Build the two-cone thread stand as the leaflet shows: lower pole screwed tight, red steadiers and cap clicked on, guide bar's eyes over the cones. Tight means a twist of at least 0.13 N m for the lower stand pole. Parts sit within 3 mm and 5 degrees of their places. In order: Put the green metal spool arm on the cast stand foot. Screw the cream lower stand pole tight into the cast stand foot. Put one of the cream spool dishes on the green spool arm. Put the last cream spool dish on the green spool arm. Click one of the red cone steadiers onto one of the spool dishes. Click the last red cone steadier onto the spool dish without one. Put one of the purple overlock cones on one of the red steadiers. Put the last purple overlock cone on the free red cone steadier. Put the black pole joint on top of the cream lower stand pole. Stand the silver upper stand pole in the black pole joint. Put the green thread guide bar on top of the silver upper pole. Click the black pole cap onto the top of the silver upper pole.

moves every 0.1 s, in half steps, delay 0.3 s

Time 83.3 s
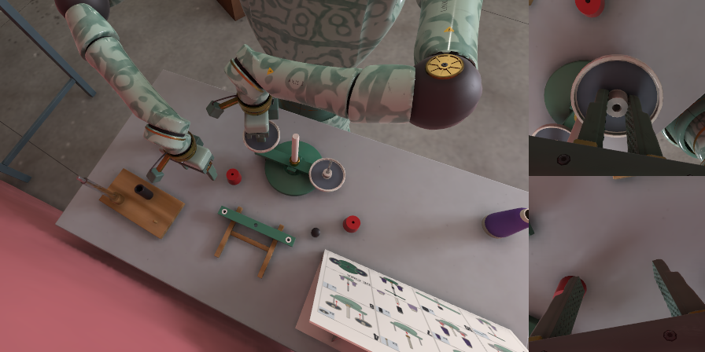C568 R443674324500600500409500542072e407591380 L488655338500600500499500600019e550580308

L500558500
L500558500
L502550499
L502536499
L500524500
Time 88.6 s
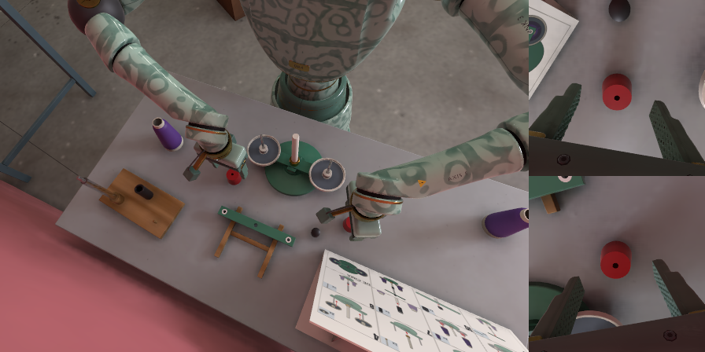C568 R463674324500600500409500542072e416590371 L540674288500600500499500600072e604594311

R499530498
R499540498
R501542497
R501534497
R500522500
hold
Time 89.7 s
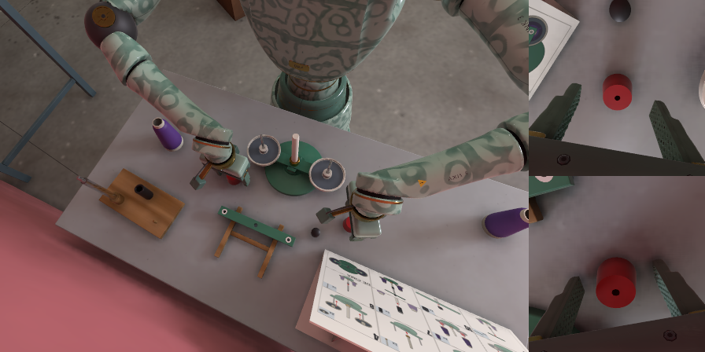C568 R463686323500600500409500542072e419599371 L540674288500600500499500600072e604594311

R501498502500500500460
R501498502500500500490
R500498500500500500490
R500500500500500500490
hold
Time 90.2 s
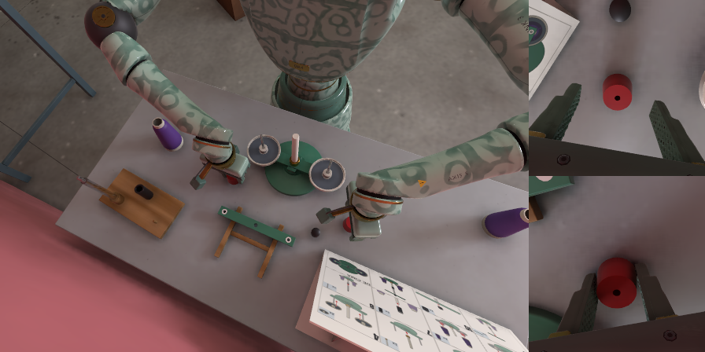C568 R463685323500600500409500542038e419599371 L540674288500600500499500600072e604594311

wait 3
R503478501
R508456504
R519438510
R533424516
R546418522
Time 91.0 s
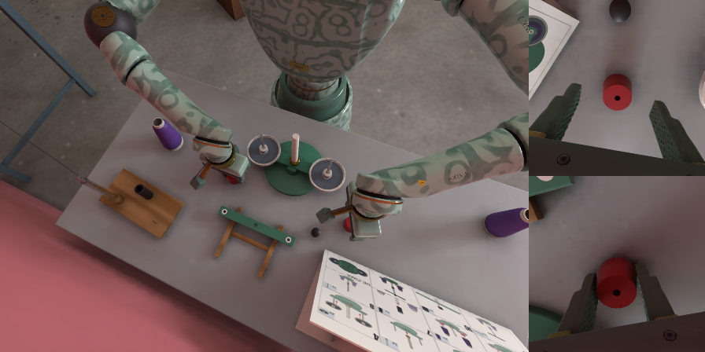C568 R463684323500600500409500541038e418597371 L540674288500600500499500600072e604594311

R556416525
R556422525
R551430524
R541444519
R527462511
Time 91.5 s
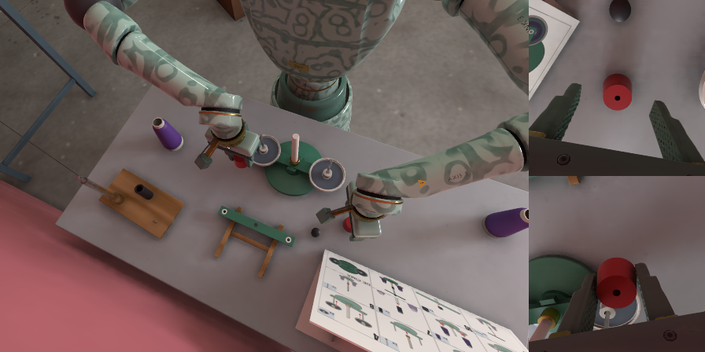C568 R473663327500600499409500542038e419583369 L540674288500600500499500600072e604594311

R513480506
hold
R501498502500498500500
hold
R501500504 L503500501
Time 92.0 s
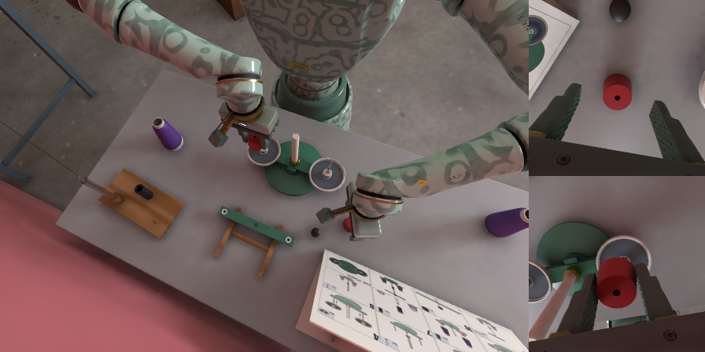C568 R482651331500600500409500542038e424574367 L540674288500600500499500600072e604594311

R506500517 L510510503
R509502531 L515522505
R509506533 L512538504
R507510527 L505548502
R505512515 L500542500
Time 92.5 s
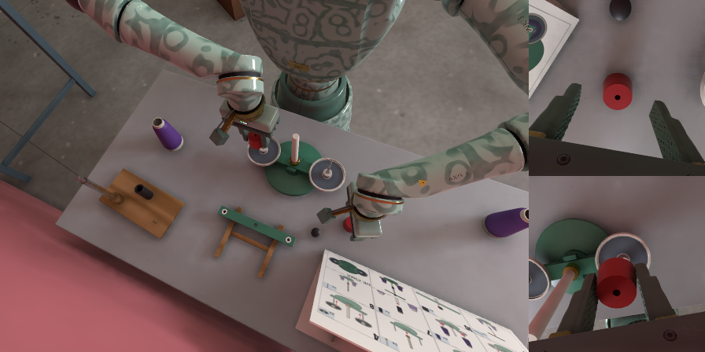C568 R483651332500600500409500541038e424573367 L541675288500600500499500600072e605595311

R502512506 L500528500498500501460
R501514502 L501514502498500501460
R500516500 L501504502500500500460
L501500502500500500461
hold
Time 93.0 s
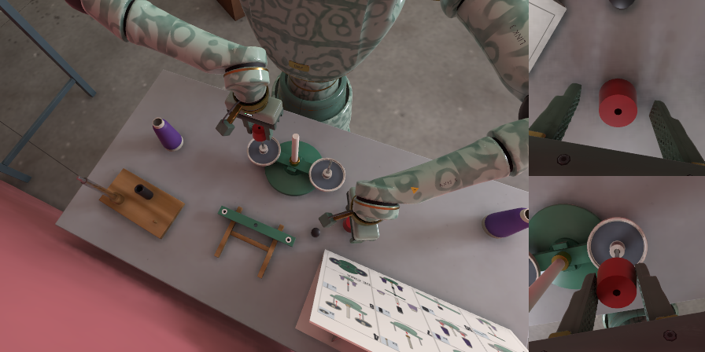C568 R485653338500600500409500541038e423574367 L542685289500600500499500600067e604600311

R501500502
hold
hold
hold
R500512500
R500528500
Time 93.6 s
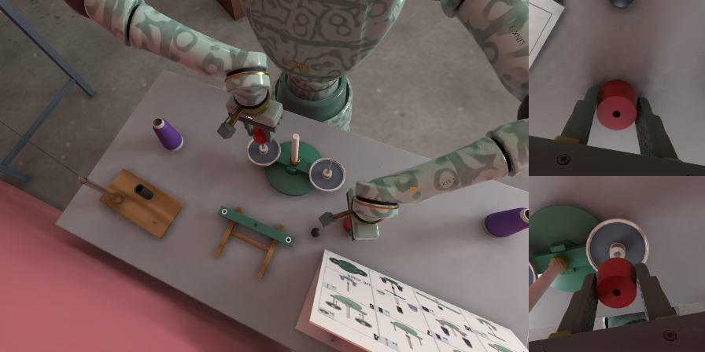C568 R485656338500600500409500541038e423576367 L542686289500600500499500600038e604600311

R501538502
R501542502
R500540500500502500500
R500534500
R501524502
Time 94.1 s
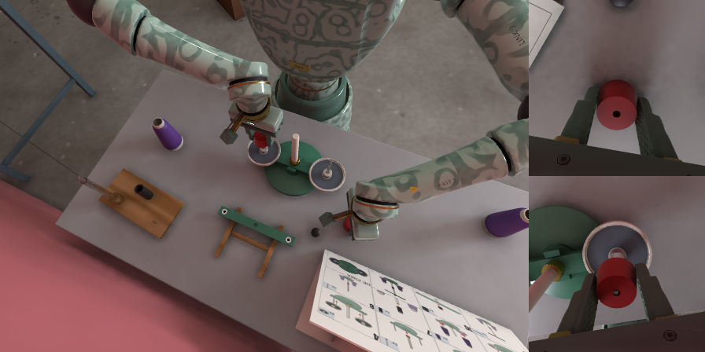C568 R485663338500600500409500541038e424579366 L542686289500600500499500600038e604600311

R501518502
R500512500
R500510500
hold
hold
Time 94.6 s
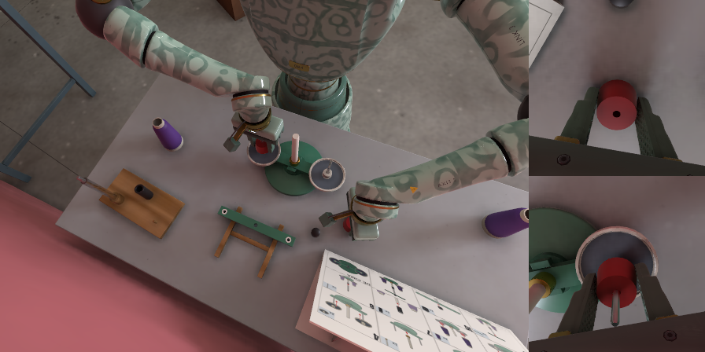C568 R485670338500600500409500542038e425585365 L542686289500600500499500600038e604600311

hold
R501502502
R501498502
hold
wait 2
R501500502499500498522
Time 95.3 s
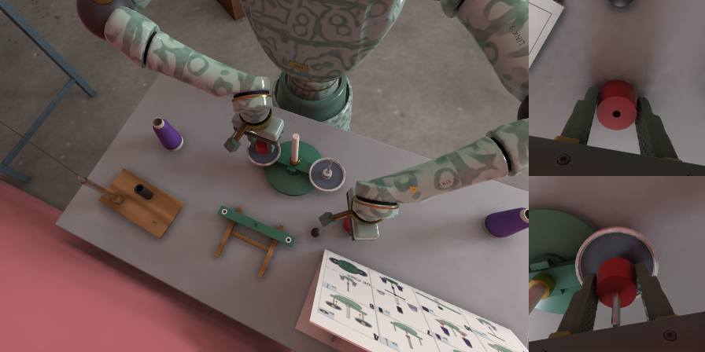C568 R485670338499600500409499542038e425585365 L542686289500600500499500600038e604600311

hold
R500500500
hold
hold
hold
R501496502 L497482503
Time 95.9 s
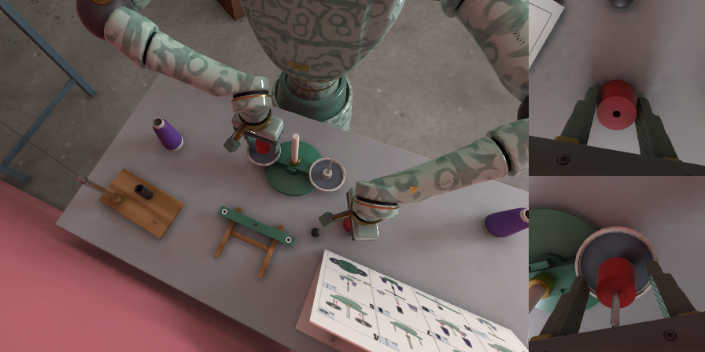C568 R485671338500600500409500542060e425586365 L542686289500600500499500600038e604600311

R501492502 L494464508
R500482500 L489444517
R499476504 L482432526
R501478521500498500500 L474424535
R501482540500496500518 L469420543e488454491
R489480559500496500500 L464420549
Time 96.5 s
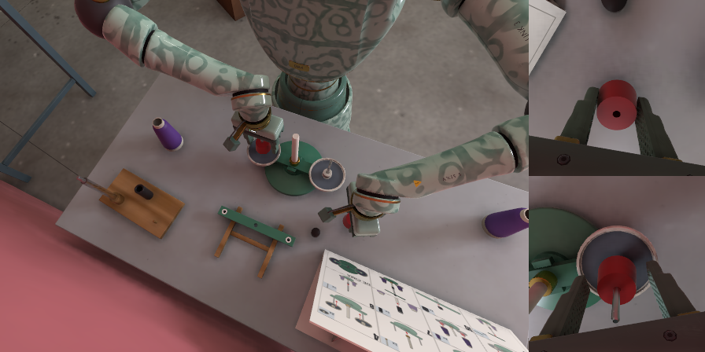C568 R485669338500600500409500542060e425584365 L541679291500600500499500600038e605597311

R470478572501496502500 L462424549
R447478572501494502500 L460428555
R431480563500494500500 L457434558
R419484552500494500500 L457452558
R410488540501494502500 L460474555
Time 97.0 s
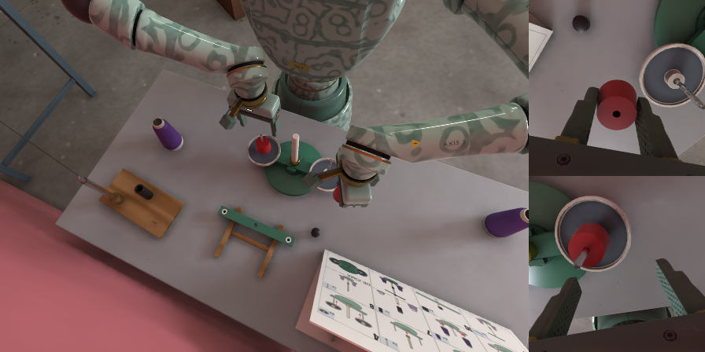C568 R483663348500600499408500539078e419578369 L533660301500600499499501600038e602586309

R406490529501494502500 L473500537
R404490521501494502500 L487520517
R403490513501494502500 L496518506
R400490506501494502500
R399490498501494502500
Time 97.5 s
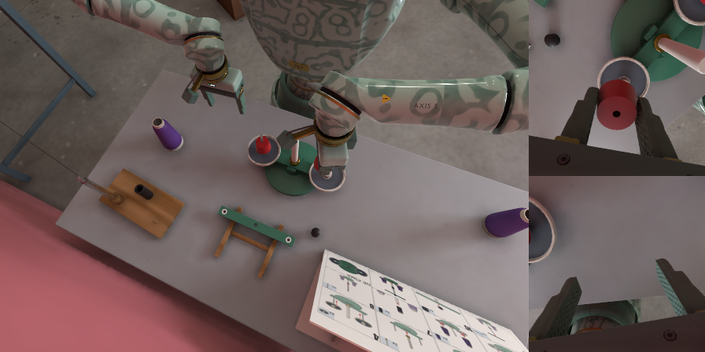C568 R460659363500600499406501534078e399575391 L522648315500600499499501600038e592579307

R401492491501496502500
R409492482501496502500
R415492475501494502500
R434492477
R455494482499498503500
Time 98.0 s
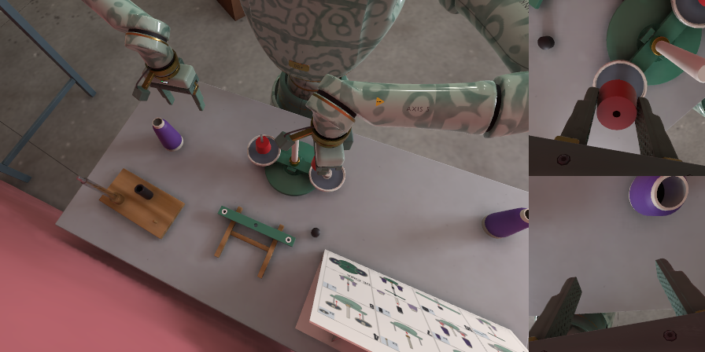C568 R434656364501600500404501528078e389577416 L521650316500600500499500600038e592580306

R476496487
R492498496
hold
R501498502500500500500
hold
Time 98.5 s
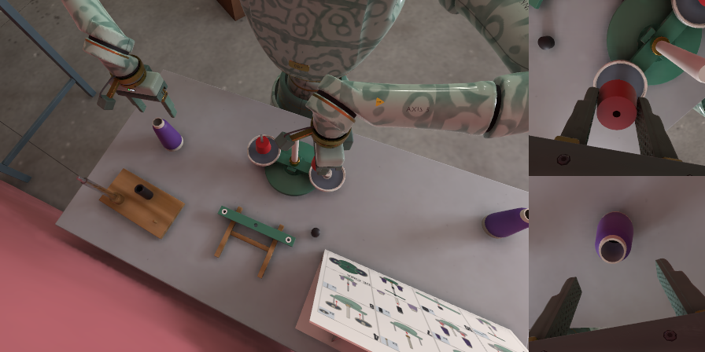C568 R418654359500600500403500525078e388577421 L521650316500600500499500600038e592580306

R499500498 L503500503
R497506484 L516502509
R494516472 L531504516
R496538476 L531508516
R497556486 L524512513
R498552494 L513514508
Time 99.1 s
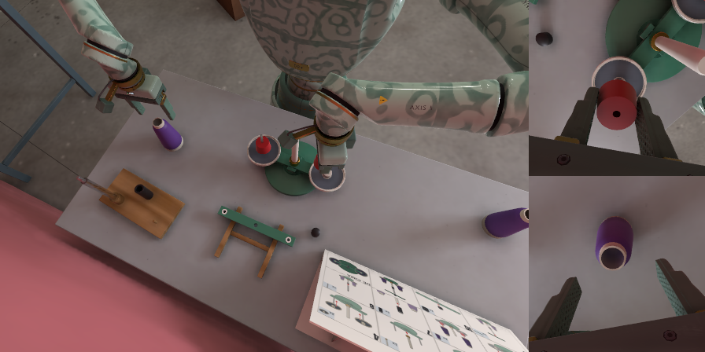C568 R417655357500600500403500525078e388578420 L524651317500600500499500600038e593580307

R500536500500500500460 L505514502
R501518502500500500460 L501514502
R501506502498500501460 L501512502
R501500502498500501490 L501508502
R500500500500500500490
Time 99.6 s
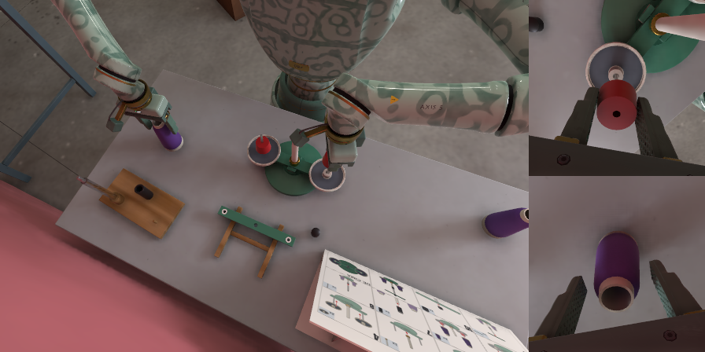C568 R417667354500600501403500525051e389583414 L528654320500600500499500600038e598582308

R500500500500500500490
hold
hold
hold
L501514502
L501530502
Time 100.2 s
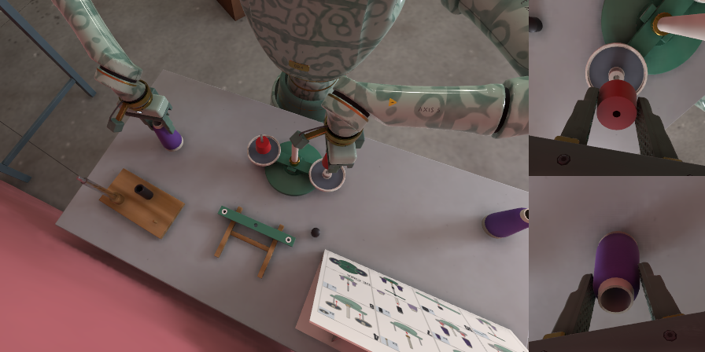C568 R417667354500600500403500525045e389583414 L528656320500600500499500600038e598583308

L499540503
L499546503
L501542502
L500536500
L500528500
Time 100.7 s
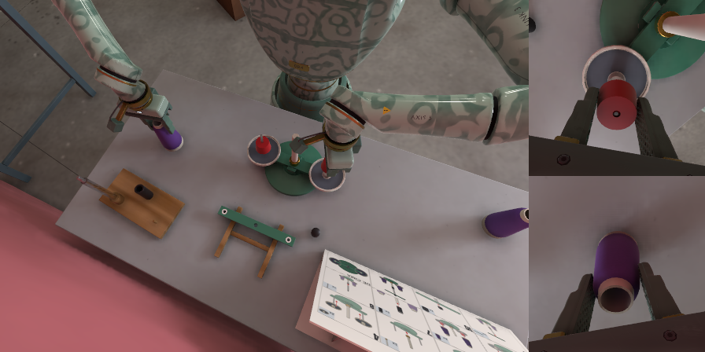C568 R417667354500600500403500525045e389583414 L528661320500600499499501600038e597587308

L501520502
L501512502
L500510500
hold
hold
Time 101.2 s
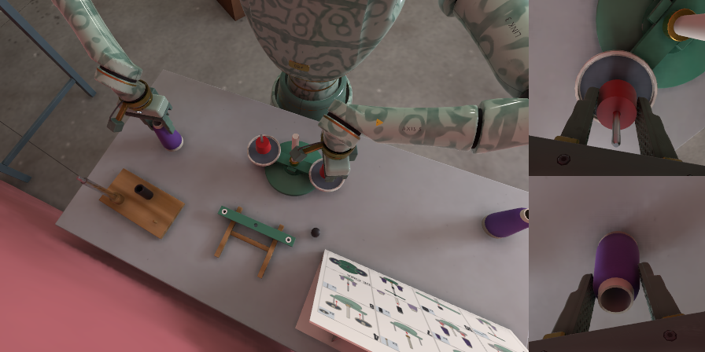C568 R417667354500600500403500525045e389583414 L528670320500600500499500600038e596593308

L499504503
L499500503
L499498503
hold
hold
hold
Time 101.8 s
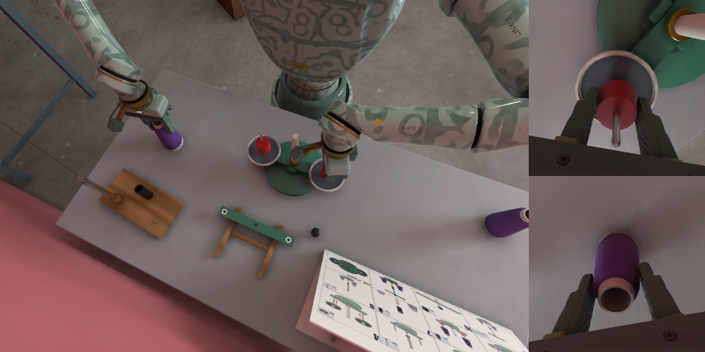C568 R417667354500600500403500525045e389583414 L528670320500600499499501600038e596593308

L499500503502500499522
hold
L500500500
hold
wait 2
R506484500 L500496500
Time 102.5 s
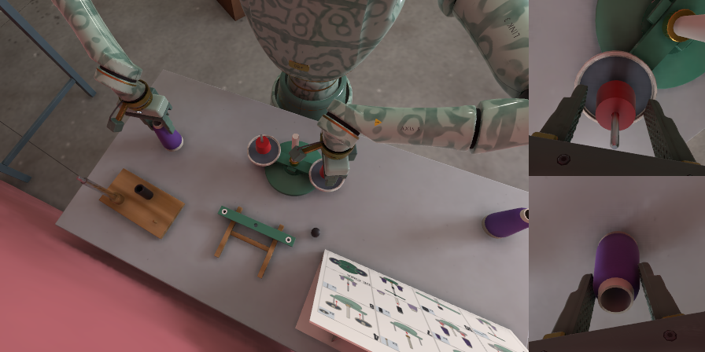C568 R417667354500600500403500525045e389583414 L528671320500600500499500600060e596593308

R515466499 L500492500
R537452495 L501484502
R557446493 L505478502
R573448491 L523482494
R583450490 L546490486500500500518
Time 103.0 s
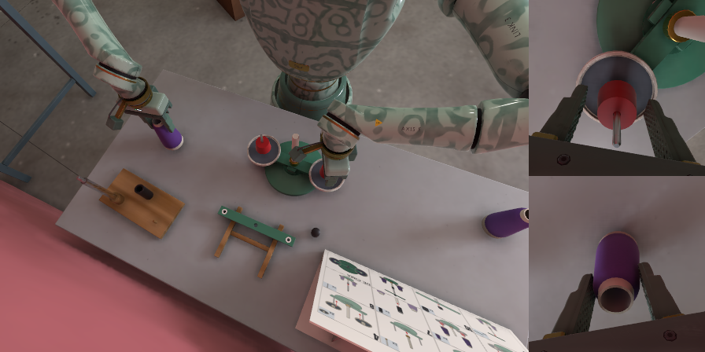C568 R418664354500600500403500525045e389582414 L528670319500600500499500600060e596592308

R589454488 L569492480
R589458488e535458439 L587490476
R589460488501500497500 L596488472
R591460487 L601488473
R591460487 L600488471
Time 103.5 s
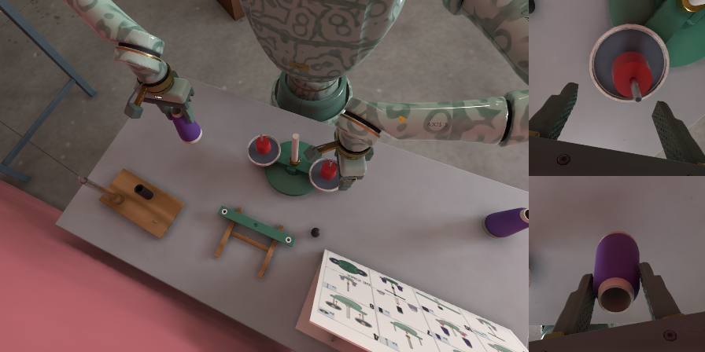C568 R436651351499600499403499525045e394573403 L535666317500600500499500600078e607590311

R589460488 L600488471
R583462490 L600488471
R575466490 L600488471
R556472491500498500500 L600488471
R538478495 L600488471
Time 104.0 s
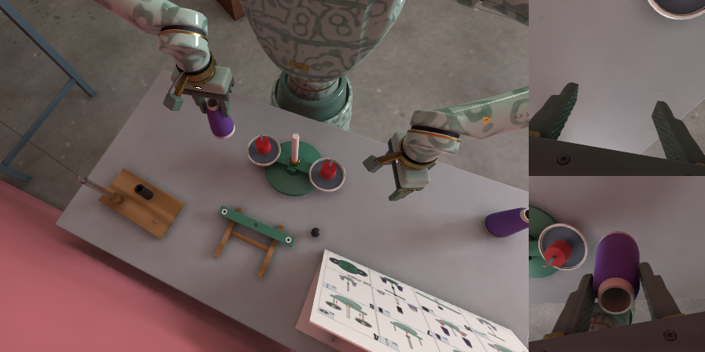C568 R463639346500600500403500526045e407561386 L565663309500600500499500600078e632588329

R518488498 L600488471
L600488471
L598488472e521504546
Re497502499 L600488471e516508539
L600488471
